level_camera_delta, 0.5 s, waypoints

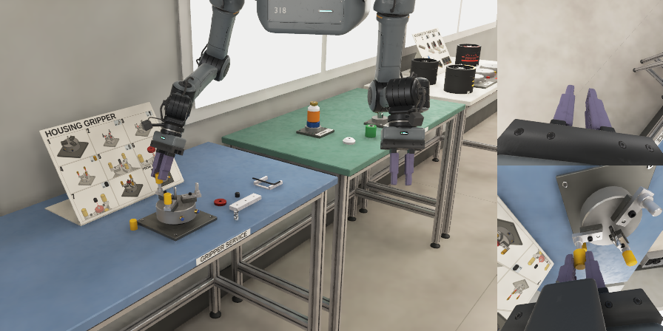R -270 593 1467, -28 90 -33, 77 1 -64, 20. L 352 489 1161, -6 90 -43, -99 0 13, 22. Base. Camera 727, 0 36 93, 100 1 0

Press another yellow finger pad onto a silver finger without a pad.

R500514500500501500480 L500500500500500500500 B500500500
